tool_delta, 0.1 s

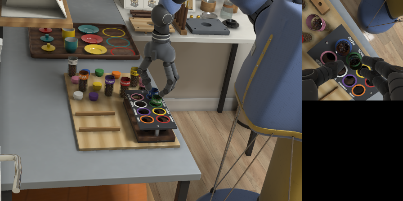R 130 828 1555, 6 100 -4, 89 -7 -46, 37, tips 0 -31 177, 15 29 178, -15 29 178. Base. Camera 960, 7 49 87, 99 -13 0

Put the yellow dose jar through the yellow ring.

R523476476500500500502t500499500i500501500m500501500 B500500500
